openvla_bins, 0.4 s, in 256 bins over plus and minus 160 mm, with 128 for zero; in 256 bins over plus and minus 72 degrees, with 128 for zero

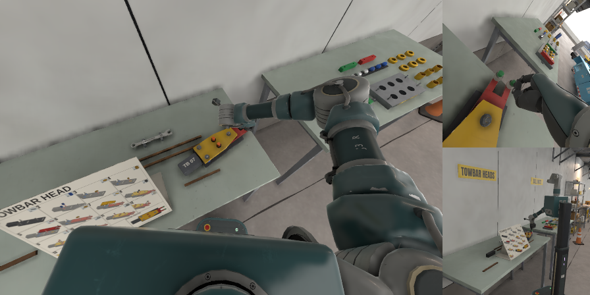R 101 -89 774, 1 47 89, 80 -54 27, 0, tips 33 78 94, 27 94 126, 5 40 64, -10 38 59, -22 38 54. Base. Head 4 62. Camera 732, 0 -46 -89

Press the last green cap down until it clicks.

109 101 132 128 128 128 0 128 128 128 129 134 127 128 128 128 128 128 128 128 128 128 128 128 128 128 128
